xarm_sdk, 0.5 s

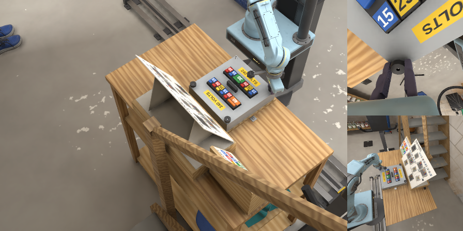R 349 379 84, 1 0 -100, -41 -91 0, 25. Base. Camera 1253 1090 1613, -27 -47 -84, -81 59 -6
arm.set_servo_cartesian([348.8, 378.9, 83.8, -179.9, -0.4, -24.2])
arm.set_gripper_position(293)
base.move(0.0, 0.0, 0.0)

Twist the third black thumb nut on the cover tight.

arm.set_servo_cartesian([341.6, 390.2, 83.7, -179.4, 0.3, -86.0])
arm.set_gripper_position(0)
base.move(0.0, 0.2, 0.0)
